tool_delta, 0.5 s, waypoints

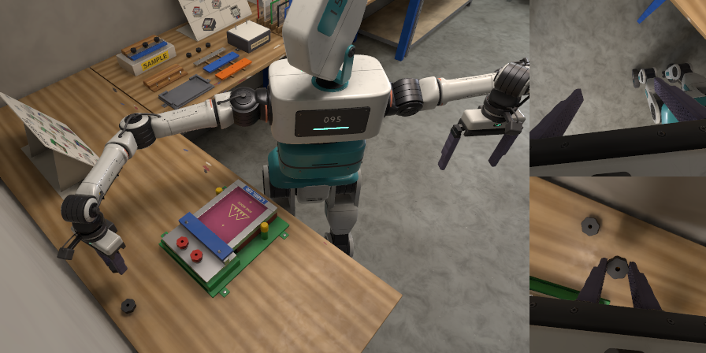R -433 927 497, -1 100 -1, -86 0 51, 38. L 529 738 689, 0 100 0, -100 0 -7, 128. Base. Camera 1026, -2 75 66, 100 2 0

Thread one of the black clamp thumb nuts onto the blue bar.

R441432448501500457490 L500500500 B500500500
